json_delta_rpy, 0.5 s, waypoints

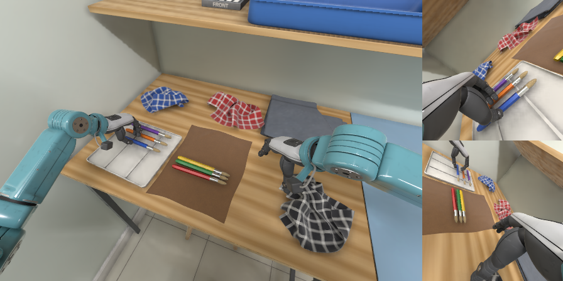R 450 -110 902, 0 0 -100, 88 47 0, 96, tips 15 -12 123, 21 106 124, 4 106 125. L 566 353 824, 15 -4 -99, -95 28 -15, 21, tips 15 -29 124, 21 -65 125, 4 -65 125. Base. Head 9 49. Camera 160 12 1323, 65 10 -75, 15 -99 0

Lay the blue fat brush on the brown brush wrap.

{"right": {"thumb": {"thumb_x": -0.1, "thumb_y": 0.1, "thumb_z": 0.0}, "index": {"index_x": 0.0, "index_y": -0.1, "index_z": 0.0}, "middle": {"middle_x": 0.0, "middle_y": -0.1, "middle_z": 0.0}}, "left": {"position": {"x": 0.5, "y": -0.7, "z": -21.1}, "rotation": {"roll": 0.2, "pitch": -0.1, "yaw": -0.5}, "thumb": {"thumb_x": 0.1, "thumb_y": -0.2, "thumb_z": 0.0}, "index": {"index_x": 0.0, "index_y": 0.6, "index_z": 0.0}, "middle": {"middle_x": 0.0, "middle_y": -0.1, "middle_z": 0.0}}, "base": {"forward": 0.1, "left": -0.1, "turn_left": 0.0}}
